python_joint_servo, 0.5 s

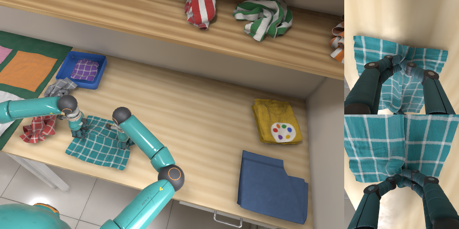R joints 93 52 -56 94 80 -97 58, 541 -140 816, -1 1 -100, 100 4 -1, 0, tips 0 -8 144, 12 8 145, -12 9 145. L joints 102 46 -67 91 -96 92 69, 535 77 815, 0 0 -100, 100 4 -1, 0, tips 0 5 142, 12 -7 144, -12 -6 144. Torso joints 380. Base. Camera 109 -404 1842, 53 8 -84, 25 -97 6
right.servo_j([1.618, 0.906, -0.982, 1.638, 1.404, -1.689, 1.006])
right.gripper.move(0.000)
right.move_thumb(0.000, -0.008, 0.144)
right.move_index(0.012, 0.008, 0.145)
right.move_middle(-0.012, 0.009, 0.145)
left.servo_j([1.774, 0.799, -1.171, 1.587, -1.674, 1.601, 1.200])
left.gripper.move(0.000)
left.move_thumb(0.000, 0.005, 0.142)
left.move_index(0.012, -0.007, 0.144)
left.move_middle(-0.012, -0.006, 0.144)
torso.move(0.380)
base.move(0.000, 0.000, 0.000)

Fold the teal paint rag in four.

right.servo_j([1.682, 0.920, -0.943, 1.638, 1.461, -1.764, 1.005])
right.move_thumb(0.000, 0.016, 0.128)
right.move_index(0.012, -0.012, 0.135)
right.move_middle(-0.012, -0.010, 0.135)
left.servo_j([1.842, 0.814, -1.137, 1.595, -1.623, 1.672, 1.212])
left.move_thumb(0.000, -0.015, 0.129)
left.move_index(0.012, 0.010, 0.135)
left.move_middle(-0.012, 0.011, 0.135)
